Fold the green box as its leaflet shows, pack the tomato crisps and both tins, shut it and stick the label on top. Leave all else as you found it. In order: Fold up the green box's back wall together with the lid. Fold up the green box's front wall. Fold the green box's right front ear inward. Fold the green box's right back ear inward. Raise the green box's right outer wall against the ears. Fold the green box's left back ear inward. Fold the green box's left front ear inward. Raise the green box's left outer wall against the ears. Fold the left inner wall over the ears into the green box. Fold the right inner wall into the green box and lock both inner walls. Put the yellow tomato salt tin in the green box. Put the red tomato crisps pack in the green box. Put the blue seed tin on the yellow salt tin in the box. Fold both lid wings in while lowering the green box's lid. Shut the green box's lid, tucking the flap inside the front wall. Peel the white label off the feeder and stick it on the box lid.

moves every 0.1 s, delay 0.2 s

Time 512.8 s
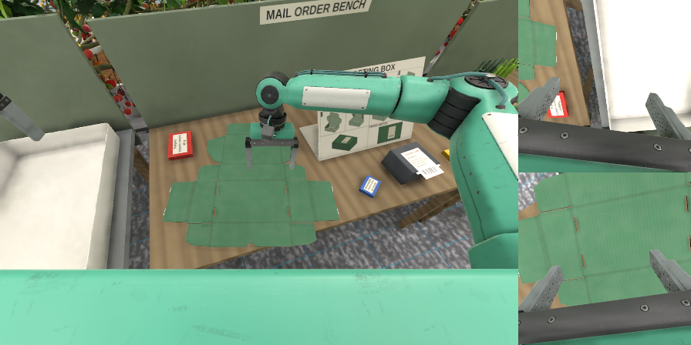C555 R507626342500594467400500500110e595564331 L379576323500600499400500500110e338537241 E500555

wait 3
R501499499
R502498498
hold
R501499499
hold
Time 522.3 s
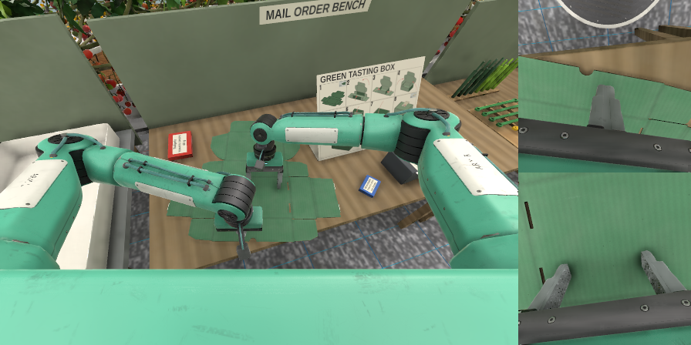C555 R503660346500595468400500500090e586583331 L486649301500600500400500499000e396593323 E500555

L500526490504500500500
L500517502507500501500
L500504510508500500500
L500491513509500500500e502490506
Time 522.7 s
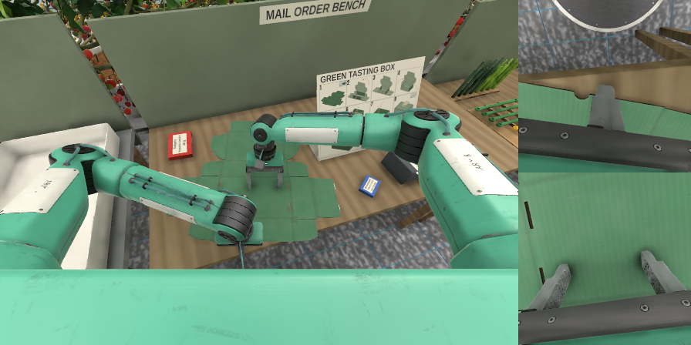C555 R503660346500595468400500500090e587583331 L486660294500600504400500500000e399600320 E500555

L500482514509500500500
L500477519512500500500
L499476524514500500500
L496481530515500501500
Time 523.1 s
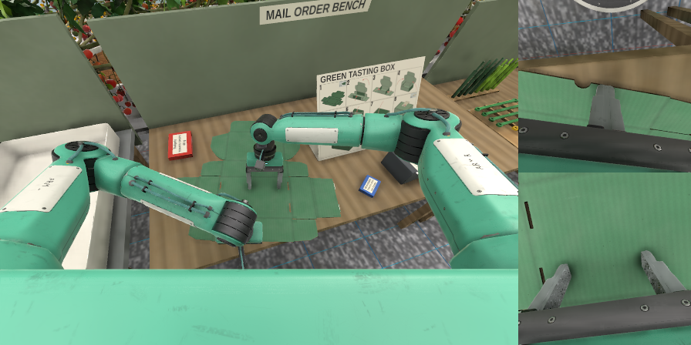C555 R503660346500595468400500500090e586583331 L486655300500598518400500500000e400595323 E500555

L493488535515500501500e492482504
L491496538512500500500e486483500
L491504538509500500500e483488497
L494513532e487495496
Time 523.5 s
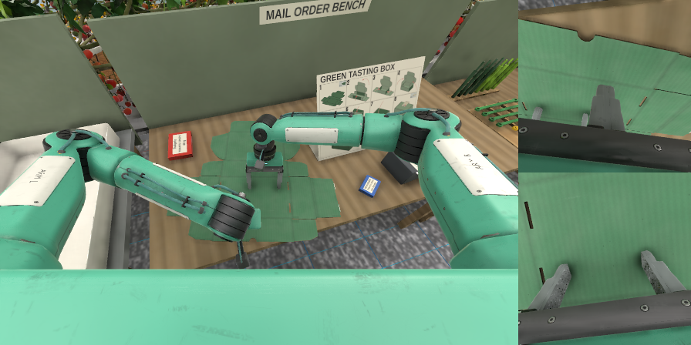C555 R503660346500595468400500500090e586583331 L484649316500591540400500500000e397588325 E500555

L497517524
L499512513
L500503502
L499491490
